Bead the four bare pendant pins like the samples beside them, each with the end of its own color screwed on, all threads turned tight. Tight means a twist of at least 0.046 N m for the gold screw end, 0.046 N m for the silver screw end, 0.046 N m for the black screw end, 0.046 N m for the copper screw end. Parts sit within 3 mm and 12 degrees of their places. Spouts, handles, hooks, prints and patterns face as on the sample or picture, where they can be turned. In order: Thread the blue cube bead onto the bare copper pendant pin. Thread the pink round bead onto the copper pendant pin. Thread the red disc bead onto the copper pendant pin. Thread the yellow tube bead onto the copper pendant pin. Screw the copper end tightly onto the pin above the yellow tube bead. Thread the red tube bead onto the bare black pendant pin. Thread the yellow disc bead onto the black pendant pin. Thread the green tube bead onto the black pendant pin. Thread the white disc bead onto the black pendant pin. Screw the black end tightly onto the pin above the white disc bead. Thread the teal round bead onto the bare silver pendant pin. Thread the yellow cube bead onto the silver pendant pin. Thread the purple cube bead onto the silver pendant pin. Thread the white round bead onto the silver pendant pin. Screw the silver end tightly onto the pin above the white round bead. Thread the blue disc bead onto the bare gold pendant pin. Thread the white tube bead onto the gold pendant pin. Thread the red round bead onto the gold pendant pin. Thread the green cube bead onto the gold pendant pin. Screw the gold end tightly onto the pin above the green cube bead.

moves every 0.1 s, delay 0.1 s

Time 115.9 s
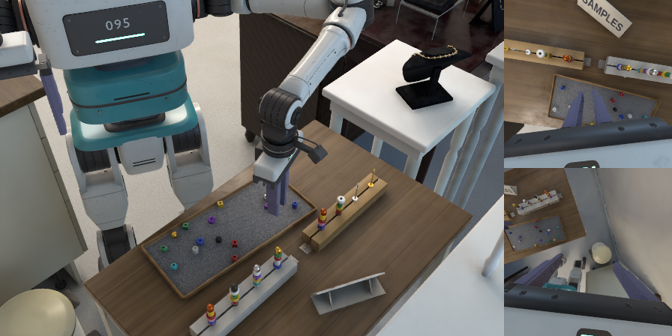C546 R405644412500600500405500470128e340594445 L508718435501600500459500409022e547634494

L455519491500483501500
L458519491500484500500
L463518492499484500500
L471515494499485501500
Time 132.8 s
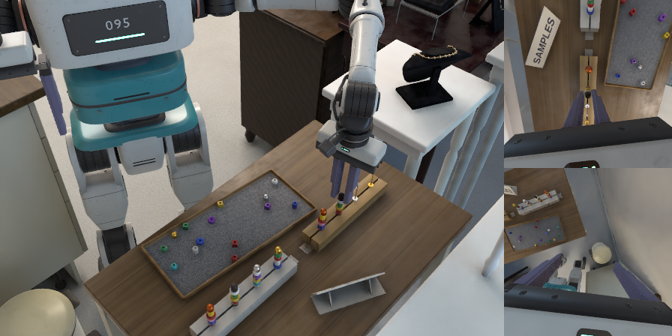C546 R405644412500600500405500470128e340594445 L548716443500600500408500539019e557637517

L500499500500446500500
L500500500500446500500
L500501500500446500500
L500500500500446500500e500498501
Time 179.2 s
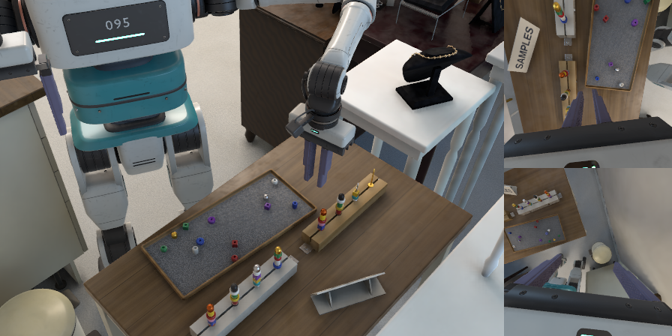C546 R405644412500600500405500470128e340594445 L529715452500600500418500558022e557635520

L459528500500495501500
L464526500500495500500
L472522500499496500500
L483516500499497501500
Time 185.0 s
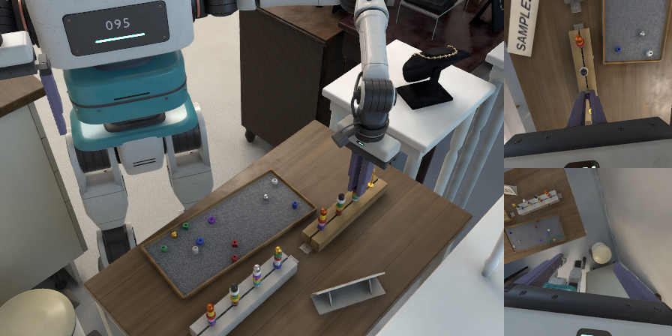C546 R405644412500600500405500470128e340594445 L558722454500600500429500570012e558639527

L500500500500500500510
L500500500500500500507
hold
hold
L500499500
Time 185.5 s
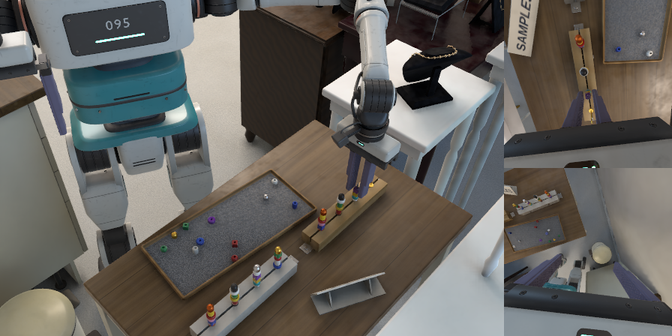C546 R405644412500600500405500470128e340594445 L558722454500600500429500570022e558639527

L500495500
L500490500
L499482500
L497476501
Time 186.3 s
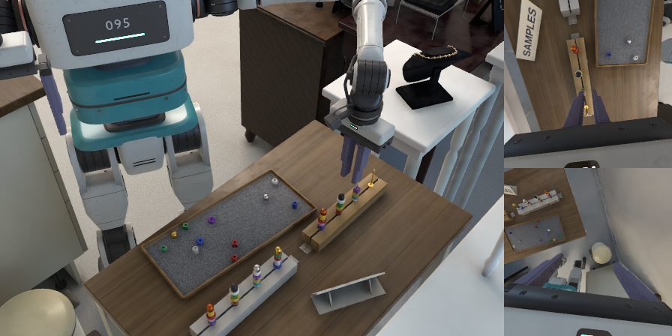C546 R405644412500600500405500470128e340594445 L550713457500600500430500571019e559637532

L457515518500502501500
L457519518
L458520517501502500500
L459521517501502500500
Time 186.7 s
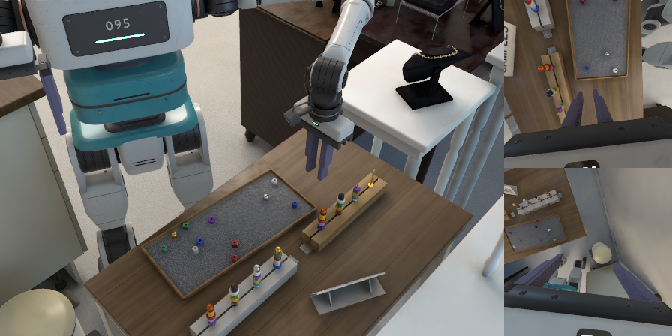C546 R405644412500600500405500470128e340594445 L531720465500600500432500573025e559639533

L462521515500502501500
L467519513500502501500
L476515510500502501500
L486510506
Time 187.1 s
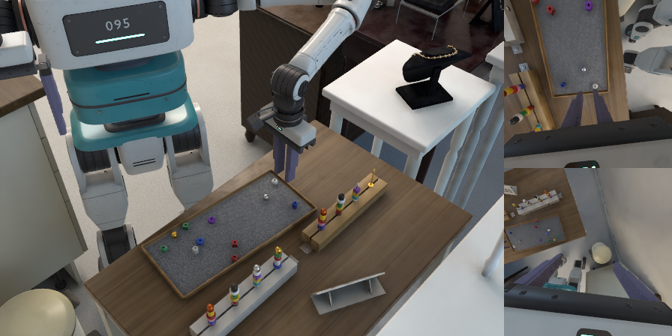C546 R405644412500600500405500470128e340594445 L515728471500600500434500575025e559641529

L494505503
L498502501
hold
hold
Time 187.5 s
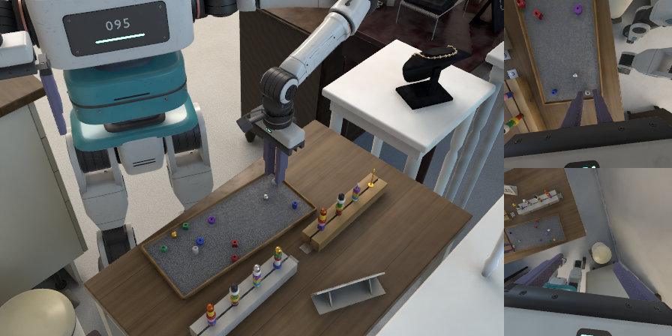C546 R405644412500600500405500470128e340594445 L513730472500600500435500576025e559641528

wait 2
L501502500500501500500
L501505500500502500500
L500509500
L499511500
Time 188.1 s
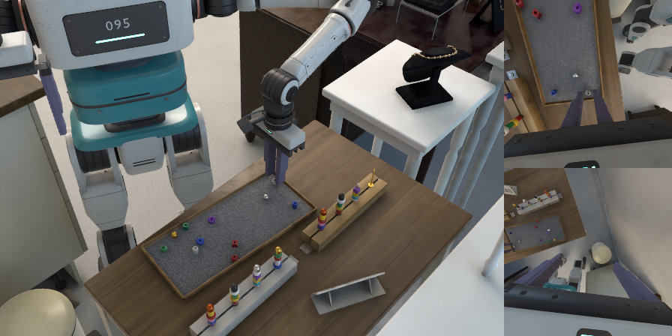C546 R405644412500600500405500470128e340594445 L513732472500600500436500577025e559642527

L500509501e499500496
L501506500e500497498
Le500498499
hold
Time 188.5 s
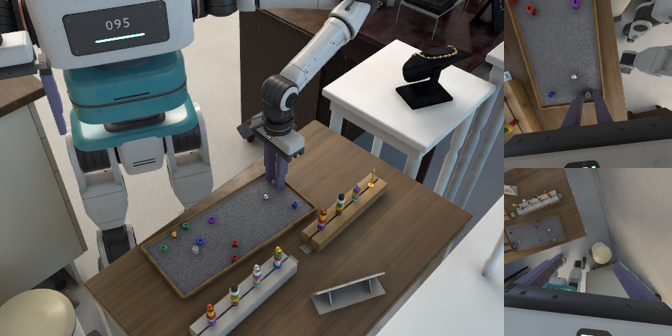C546 R405644412500600500405500470128e340594445 L513736472500600500436500577025e558641526

hold
L499500500500500500485
hold
hold
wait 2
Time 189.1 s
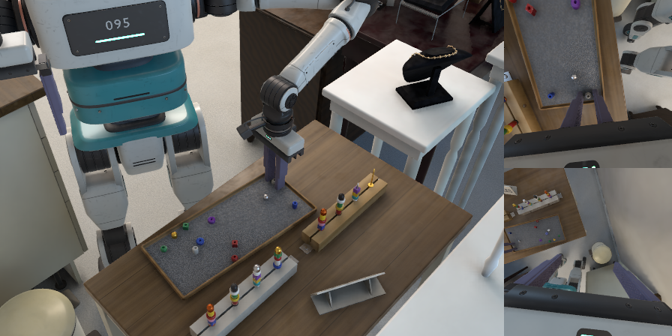C546 R405644412500600500405500470128e340594445 L513736472500600500436500577014e558641526

hold
hold
L500500500500500500495
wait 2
L500499500
L501496500
L501493500
L501490500
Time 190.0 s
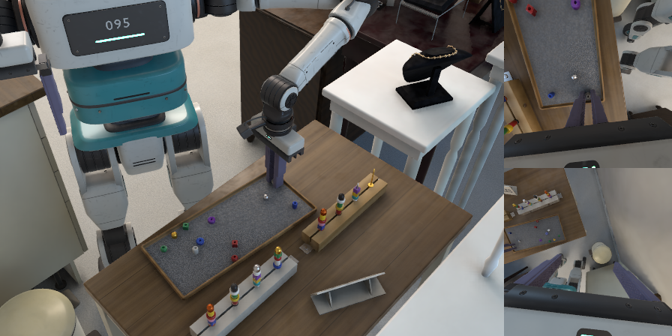C546 R405644412500600500405500470128e340594445 L513734472500600500436500577014e558641527

L505488498500496500500
L509488496500491500500
L514488494500486500500
L518487492500483500500
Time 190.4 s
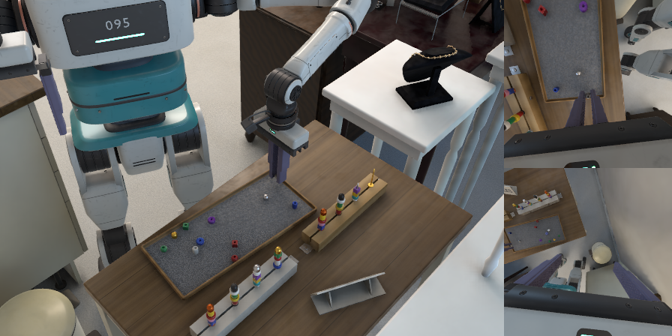C546 R405644412500600500405500470128e340594445 L516729471499600500429500570014e559640530

L521487492500482500500
L522487491500481499500
L523488491500481499500
L523489491500482500500
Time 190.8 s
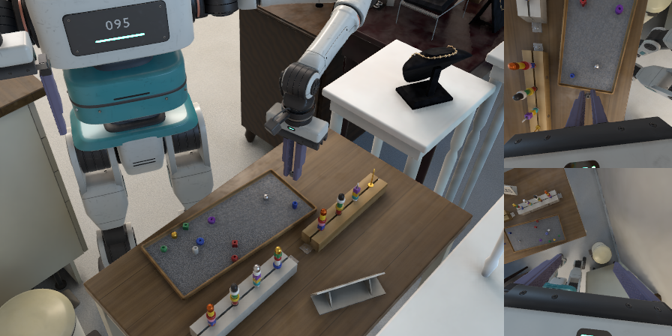C546 R405644412500600500405500470128e340594445 L525723467500600500412500547014e559639533

L523490490500482500500
L523490490500481500500
L524490490500481499500
L524491490500482499500
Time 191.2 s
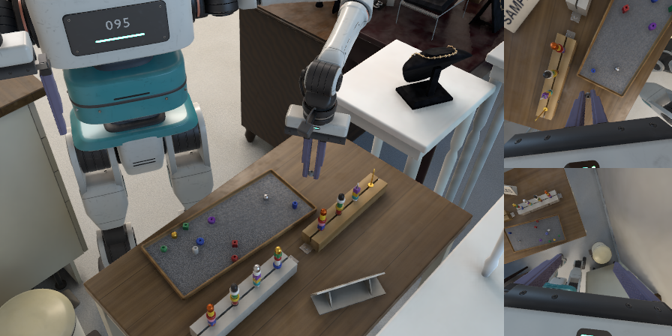C546 R405644412500600500405500470128e340594445 L536719463499600500402500520014e559639534

L524492490500482500500
L524492490500482500500
L524493490500482499500e499493494
L523494491500482499500
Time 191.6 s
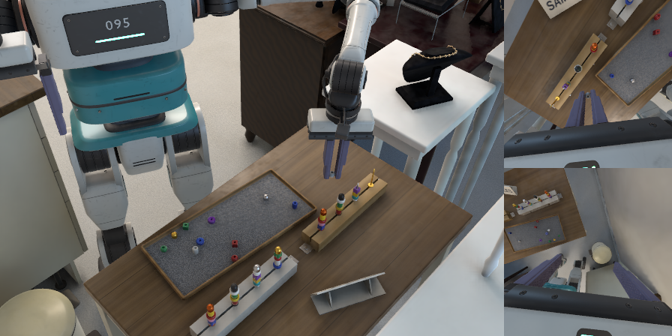C546 R405644412500600500405500470128e340594445 L547715459499600500400499491014e559637532

L521494491500482500500
L519496492500482500500
L515499494500481499500
L511501496500482499500
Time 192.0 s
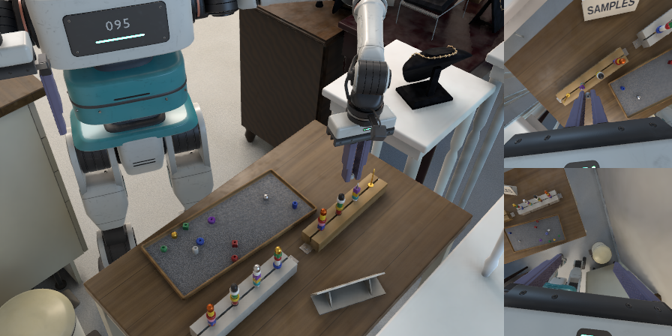C546 R405644412500600500405500470128e340594445 L556713455500600500407500464014e558636529

L507502497500485500500
L503502499500489500500
L501502500
L500501500499499500500
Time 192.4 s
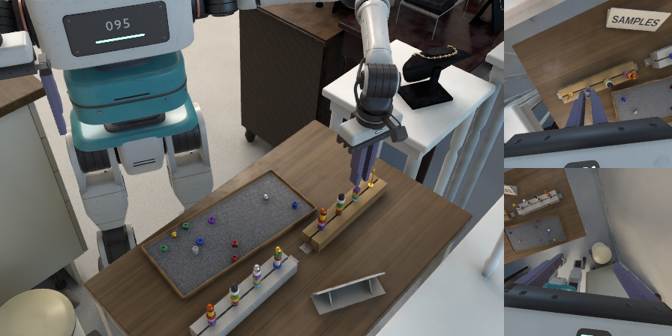C546 R405644412500600500405500470128e340594445 L559714454500600500416500445014e558637529

hold
L500500500500500500500
hold
L500501500
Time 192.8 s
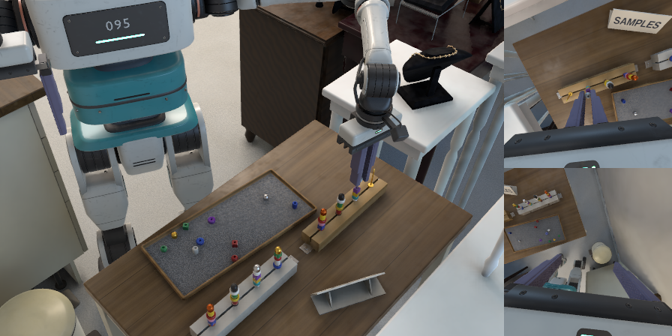C546 R405644412500600500405500470128e340594445 L559714454500600500417500445014e558637529

L500503500
L500505500
L500507500
L500508500
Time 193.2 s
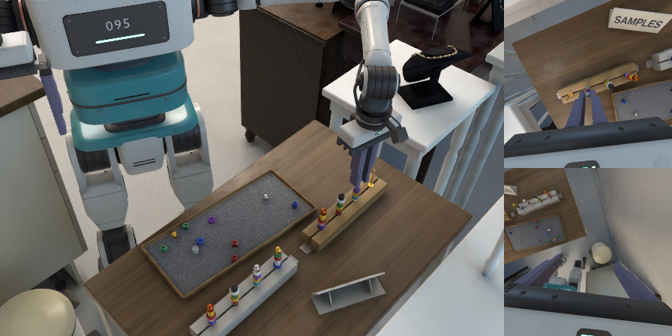C546 R405644412500600500405500470128e340594445 L559715454500600500416500445014e558637529

L500509500
L500507500
L500505500
hold
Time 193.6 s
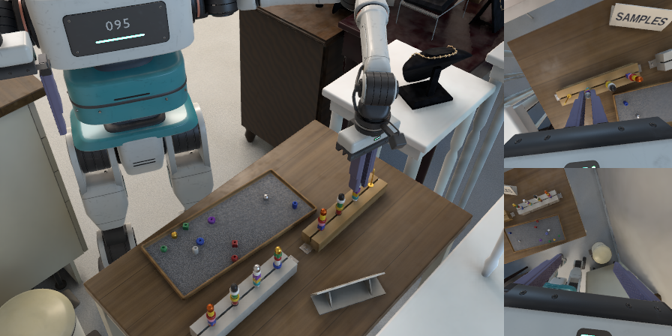C546 R405644412500600500405500470128e340594445 L558719454500600500416500445014e558638528

hold
hold
L500500500500500500510
L500500500500500500508
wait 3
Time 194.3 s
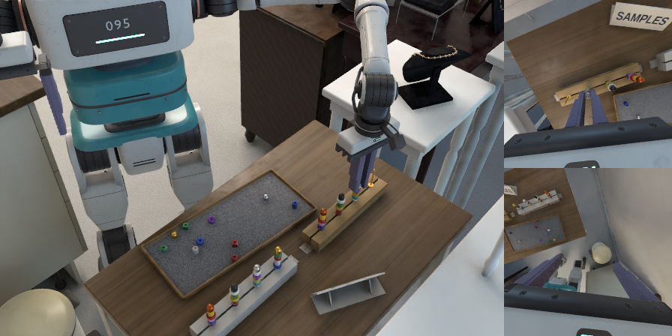C546 R405644412500600500405500470128e340594445 L558719454500600500416500445022e558638528

hold
L500499500
L500496500
L500491500
L499486500
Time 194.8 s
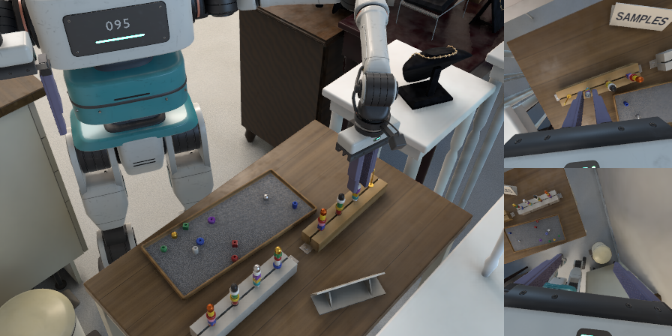C546 R405644412500600500405500470128e340594445 L558718454500600500416500445022e558638529

L495485501500498500500
L488488502500493500500
L481493502500489500500
L474498503501485500500
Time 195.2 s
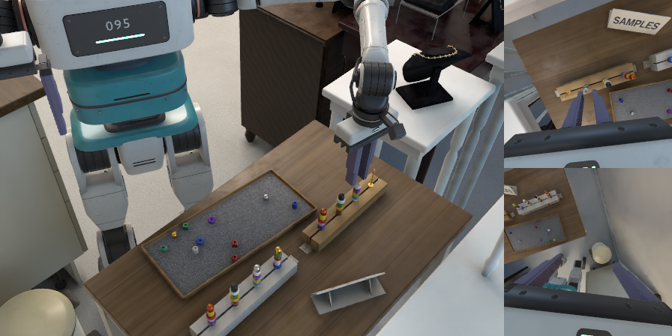C546 R405644412500600500405500470128e340594445 L555712454500600499421500439022e558637530

L469503503500483500500
L466507503500483500500e500498498
L466509504500482501500e499496494
L467510504500482501500
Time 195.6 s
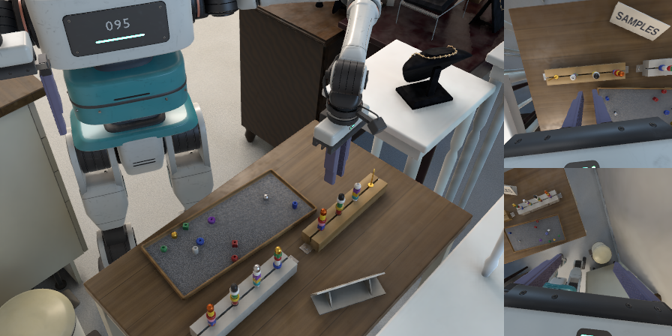C546 R405644412500600500405500470128e340594445 L541714456501600500439500421022e558636528

L467511504500482501500
L467513504500482501500
L468514503500483500500
L469514503500483500500
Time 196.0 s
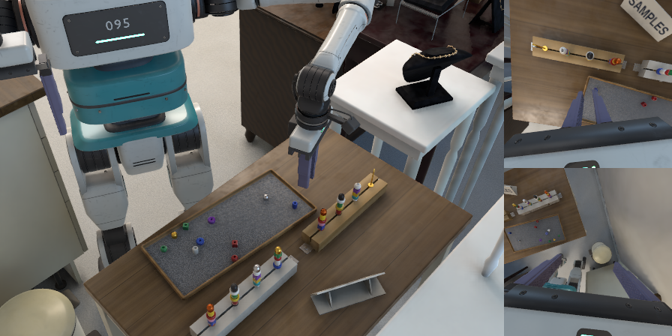C546 R405644412500600500405500470128e340594445 L526719458500600500463500407022e558636523

L470515504500482501500
L471515503500482501500
L475515503500482500500
L481513502500482500500
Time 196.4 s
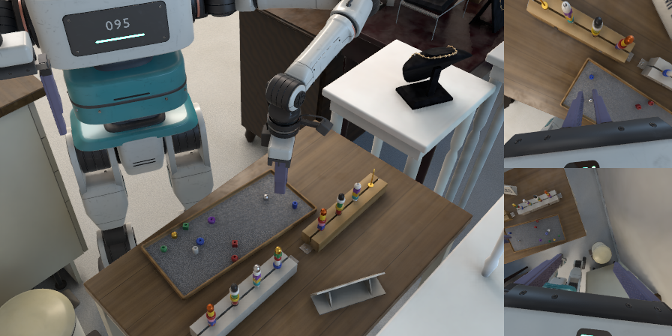C546 R405644412500600500405500470128e340594445 L513726459500600500489500401022e556638515

L487510502500484501500e497499490
L493507501500487501500e498500494
L497505500500492500500e499501496
L499502500500497500500e499501498
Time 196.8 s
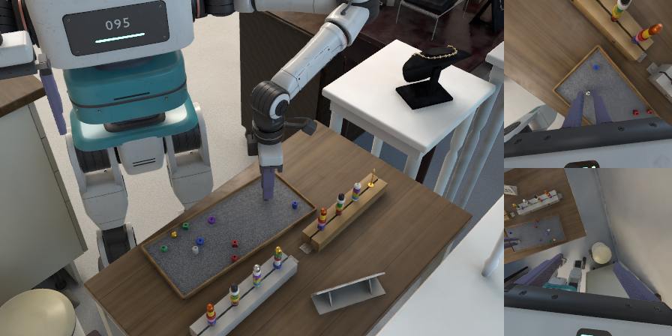C546 R405644412500600500405500470128e340594445 L508730460500600500511500401022e555638512

hold
hold
L500500500
L500502500
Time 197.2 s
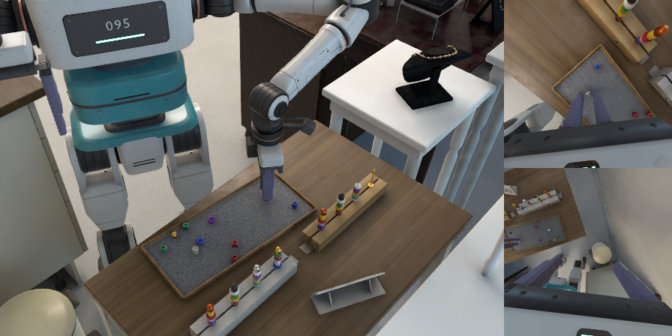C546 R405644412500600500405500470128e340594445 L508730459500600500513500401022e555638512

L500504500
L500506500
L500509500
L500510500
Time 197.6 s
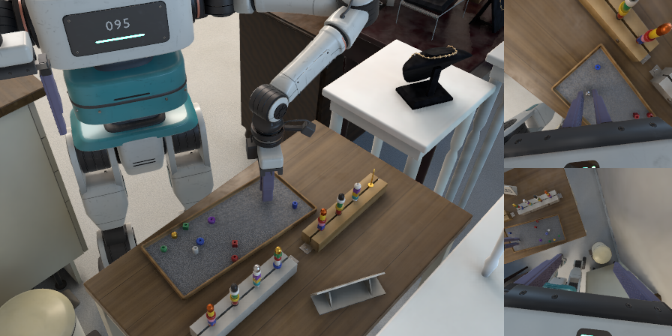C546 R405644412500600500405500470128e340594445 L508733459500600500512500401022e555639511

L500508500
L500505500
hold
hold
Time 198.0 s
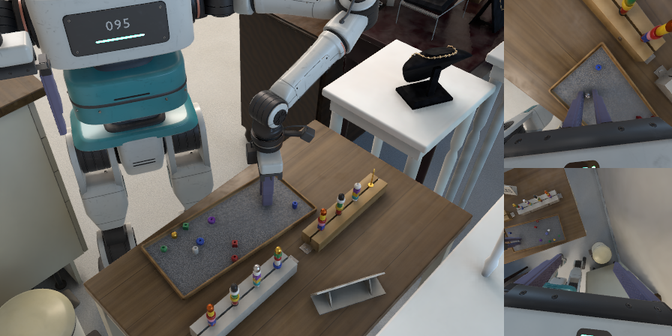C546 R405644412500600500405500470128e340594445 L508736459500600500512500401022e555640511

L500500500500500500486
hold
hold
hold
hold
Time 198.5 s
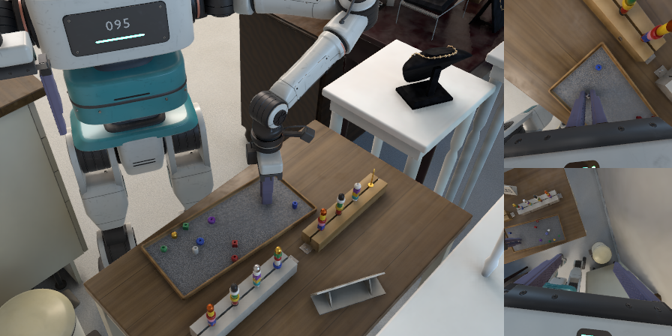C546 R405644412500600500405500470128e340594445 L508736459500600500512500401012e555640511

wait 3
L500497500
L501493500
L501487500
L503482499500499500500
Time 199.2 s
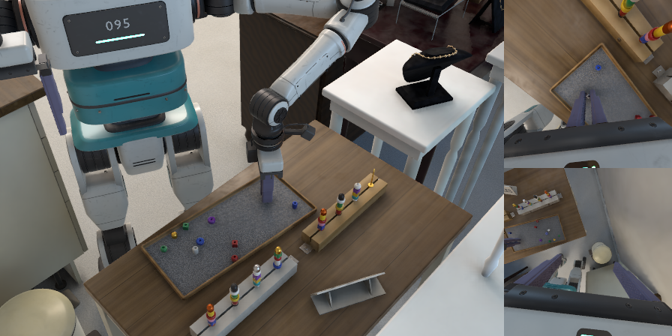C546 R405644412500600500405500470128e340594445 L508732459500600500512500401012e555639512

L511479499500496500500
L520478498500492500500
L527481497501487500500
L532484496501484500500
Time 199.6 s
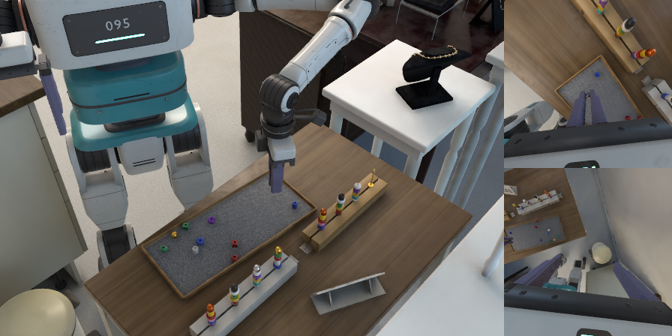C546 R405644412500600500405500470128e340594445 L516723459500600500525500403012e557637519

L534486496500483500500e503495518
L535488496500483499500
L535490496500483499500
L535492496500483500500
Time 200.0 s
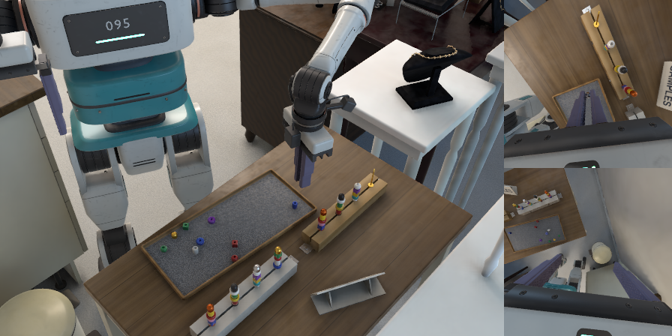C546 R405644412500600500405500470128e340594445 L531718457500600500549500413012e558636526

L536492496500483500500
L535493496500483499500
L535494496500483499500
L534495496500483499500
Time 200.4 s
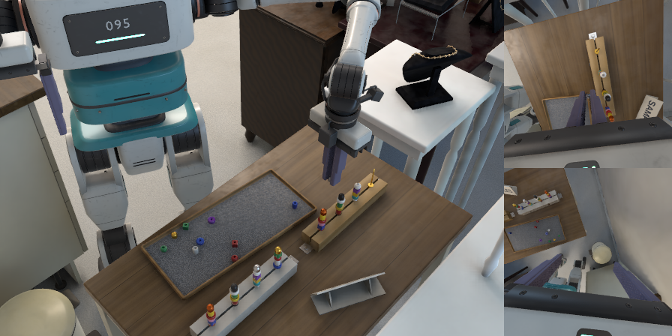C546 R405644412500600500405500470128e340594445 L547714455500600500570500429012e558637529

L528497497500483499500
L522499498500484499500
L515500498500487500500
L508501499500490500500
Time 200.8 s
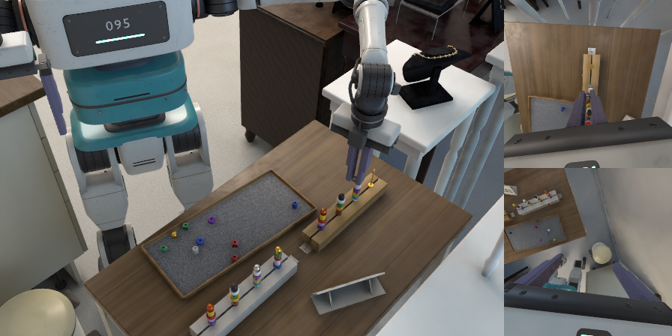C546 R405644412500600500405500470128e340594445 L558714454500600500585500448012e558637529

L503501499
L501500500
L500500500500500500500
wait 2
L500501500
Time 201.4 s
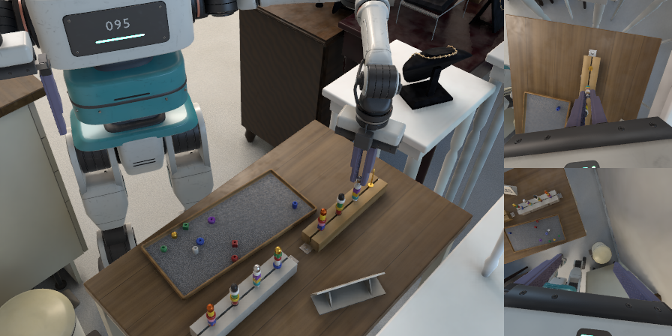C546 R405644412500600500405500470128e340594445 L558714454500600500588500452012e558637528

L500503500
L500504500
L500504500
L500504500
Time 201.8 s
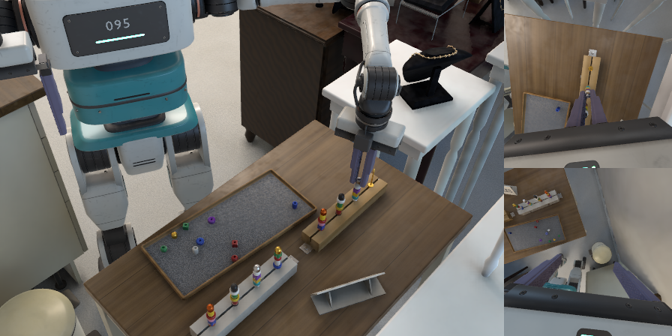C546 R405644412500600500405500470128e340594445 L558715454500600500588500452012e558637528

L500503500500503500500
L500502500500522500500e500498501
L500502500500542500500
L500502500500550500500
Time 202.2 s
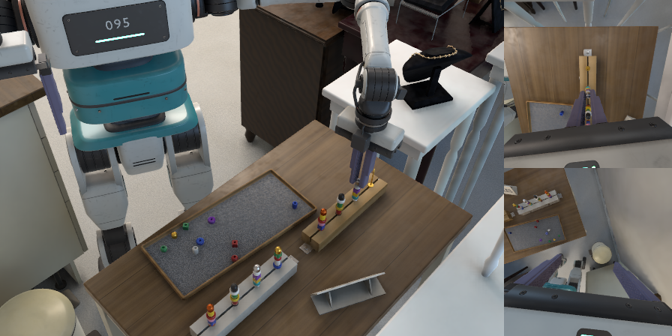C546 R405644412500600500405500470128e340593445 L558716454500600500567500426012e558637528

L500502500500551500500
L500502500500552500500e500500502
L500502500500552500500
L500502500500552500500
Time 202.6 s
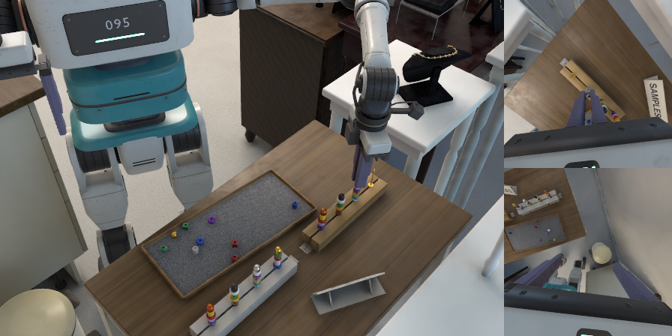C546 R405644412500600500405500470128e340594445 L558716454500600500495500400012e558637528

L500502500500552500500
L500502500500552500500e500500501
L500502500500552500500
L500502500500552500500
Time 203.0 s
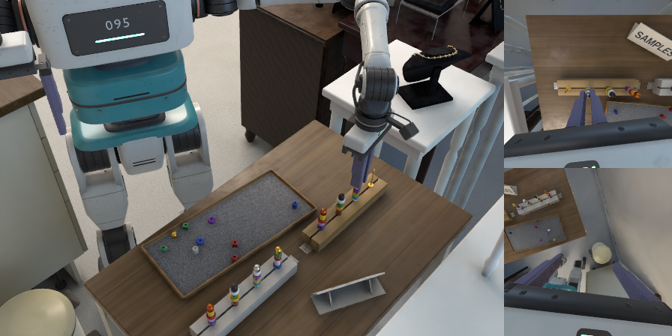C546 R405644412500600500405500470128e340594445 L558716454501600500426500433012e558638529

L500502500500552501500e500500501
L500502500500552500500
L500502500500552500500
L500502500500553500500
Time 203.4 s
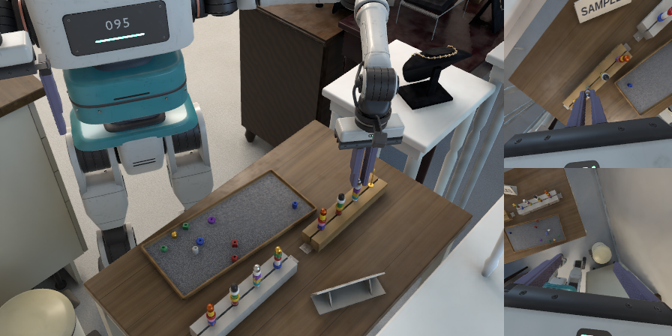C546 R405644412500600500405500470128e340594445 L558716454500600500400500506012e558638529

L500502500500552500500e500499499
L500502500500552500500
L500502500500552500500
L500502500500552500500
